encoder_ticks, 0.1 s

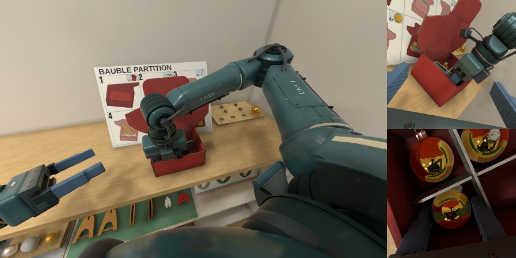R joints 108 38 -105 126 -88 81 103, 364 -125 857, 12 -6 -99, -29 -96 2, 52. L joints 14 27 -9 131 -90 61 -12, 381 47 964, 24 -97 -7, -90 -25 35, 110. Torso joints 269. Base. Camera 101 -47 1208, 65 -43 -63, -55 -84 0
3281,2482,848,3486,1046,2972,3226,52,2211,2352,1941,3540,1025,2741,1911,110,269,0,0,2048

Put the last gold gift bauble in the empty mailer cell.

3286,2484,854,3485,1056,2977,3223,63,2210,2352,1941,3540,1026,2741,1911,110,269,0,0,2048
